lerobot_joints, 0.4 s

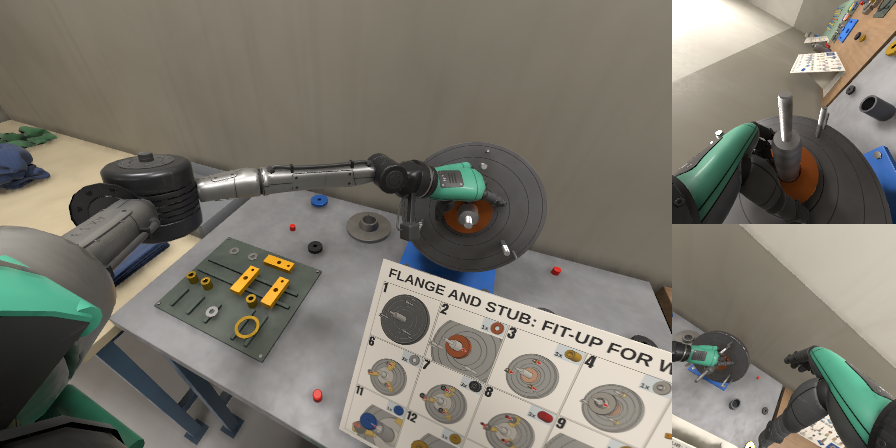R joints 126 35 -72 80 -95 106 -136, 473 -151 594, 0 0 -100, 100 0 0, 96, tips 15 -12 123, 21 106 124, 4 106 125, -13 107 122, -28 104 102. L joints 76 37 -85 85 88 -16 -38, 617 -2 202, 55 -27 -79, -22 87 -45, 71, tips 15 12 123, 16 -106 124, 6 -43 74, -10 -40 66, -21 -40 59. Torso joints 361. Base. Head 26 39. Camera 90 37 562, 68 33 -65, 43 -90 -1
{"right_j1.pos": 125.9, "right_j2.pos": 34.9, "right_j3.pos": -71.8, "right_j4.pos": 80.1, "right_j5.pos": -95.1, "right_j6.pos": 106.0, "right_j7.pos": -135.8, "right_grip.pos": 100, "right_thumb_x.pos": 14.9, "right_thumb_y.pos": -12.0, "right_thumb_z.pos": 123.1, "right_index_x.pos": 21.1, "right_index_y.pos": 105.6, "right_index_z.pos": 124.2, "right_middle_x.pos": 3.9, "right_middle_y.pos": 106.3, "right_middle_z.pos": 125.3, "right_ring_x.pos": -12.5, "right_ring_y.pos": 106.7, "right_ring_z.pos": 121.6, "right_little_x.pos": -28.1, "right_little_y.pos": 104.4, "right_little_z.pos": 102.2, "left_j1.pos": 75.8, "left_j2.pos": 36.8, "left_j3.pos": -85.0, "left_j4.pos": 85.5, "left_j5.pos": 88.4, "left_j6.pos": -15.9, "left_j7.pos": -38.2, "left_grip.pos": 74, "left_thumb_x.pos": 14.8, "left_thumb_y.pos": 11.9, "left_thumb_z.pos": 122.7, "left_index_x.pos": 15.5, "left_index_y.pos": -105.9, "left_index_z.pos": 123.7, "left_middle_x.pos": 6.3, "left_middle_y.pos": -43.2, "left_middle_z.pos": 74.0, "left_ring_x.pos": -9.7, "left_ring_y.pos": -40.2, "left_ring_z.pos": 65.8, "left_little_x.pos": -21.1, "left_little_y.pos": -39.5, "left_little_z.pos": 59.1, "t1.pos": 361.0, "forward.pos": 0.0, "left.pos": 0.0, "turn_left.pos": 0.0, "pan.pos": 25.6, "tilt.pos": 39.2}

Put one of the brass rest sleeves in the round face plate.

{"right_j1.pos": 125.9, "right_j2.pos": 34.9, "right_j3.pos": -71.8, "right_j4.pos": 80.3, "right_j5.pos": -95.1, "right_j6.pos": 106.0, "right_j7.pos": -135.7, "right_grip.pos": 100, "right_thumb_x.pos": 14.9, "right_thumb_y.pos": -12.0, "right_thumb_z.pos": 123.1, "right_index_x.pos": 21.1, "right_index_y.pos": 105.6, "right_index_z.pos": 124.3, "right_middle_x.pos": 3.9, "right_middle_y.pos": 106.3, "right_middle_z.pos": 125.3, "right_ring_x.pos": -12.6, "right_ring_y.pos": 106.7, "right_ring_z.pos": 121.6, "right_little_x.pos": -28.2, "right_little_y.pos": 104.3, "right_little_z.pos": 102.2, "left_j1.pos": 77.6, "left_j2.pos": 42.6, "left_j3.pos": -86.3, "left_j4.pos": 97.3, "left_j5.pos": 69.2, "left_j6.pos": -16.8, "left_j7.pos": -16.4, "left_grip.pos": 74, "left_thumb_x.pos": 14.8, "left_thumb_y.pos": 11.9, "left_thumb_z.pos": 122.7, "left_index_x.pos": 14.8, "left_index_y.pos": -106.4, "left_index_z.pos": 123.7, "left_middle_x.pos": 6.3, "left_middle_y.pos": -43.2, "left_middle_z.pos": 74.2, "left_ring_x.pos": -9.8, "left_ring_y.pos": -40.1, "left_ring_z.pos": 65.8, "left_little_x.pos": -20.9, "left_little_y.pos": -39.5, "left_little_z.pos": 59.1, "t1.pos": 361.1, "forward.pos": 0.0, "left.pos": 0.0, "turn_left.pos": 0.0, "pan.pos": 25.6, "tilt.pos": 39.2}
